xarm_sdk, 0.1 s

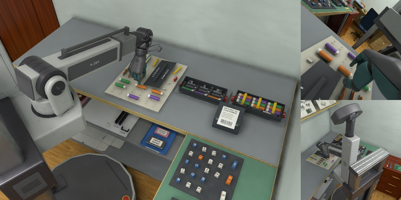R 514 72 63, 10 3 -99, -88 -47 -10, 22, tips 15 19 122, 15 76 123, 6 36 87, -9 32 79, -18 32 70. Base. Camera -63 -805 1030, 40 55 -73, 80 -60 -2
arm.set_servo_cartesian([513.9, 72.2, 62.7, -174.2, -1.3, -62.2])
arm.set_gripper_position(200)
arm.move_thumb(14.9, 19.1, 122.1)
arm.move_index(15.4, 75.9, 123.0)
arm.move_middle(6.3, 36.1, 86.7)
arm.move_ring(-8.6, 31.5, 78.6)
arm.move_little(-18.3, 32.0, 70.3)
base.move(0.0, 0.0, 0.0)

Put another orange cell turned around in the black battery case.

arm.set_servo_cartesian([507.4, 81.8, 56.7, -174.1, -0.3, -64.7])
arm.set_gripper_position(201)
arm.move_thumb(15.0, 18.9, 122.1)
arm.move_index(14.5, 75.8, 122.7)
arm.move_middle(6.2, 36.2, 86.3)
arm.move_ring(-8.7, 31.4, 78.3)
arm.move_little(-18.0, 32.2, 70.7)
base.move(0.0, 0.3, 0.0)
